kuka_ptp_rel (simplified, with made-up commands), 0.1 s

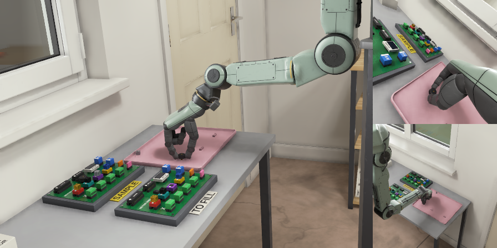R joints -22 -6 90 19 -49 -32, 463 226 25, 2 2 -100, 71 71 3, 6, tips 20 36 148, 21 72 150, 8 51 86, -13 48 77. Torso joints 770. Camera -623 1045 576, 75 -58 -32, -64 -77 -9

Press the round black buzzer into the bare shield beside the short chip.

PTP_REL {A1 -0.84, A2 0.11, A3 1.02, A4 1.55, A5 -2.13, A6 -2.91}
GRIP(0.0)
SET_index({index_x -0.6, index_y -1.7, index_z -0.2})
SET_middle({middle_x 0.0, middle_y 0.2, middle_z -1.7})
SET_ring({ring_x 0.0, ring_y 0.0, ring_z -1.2})
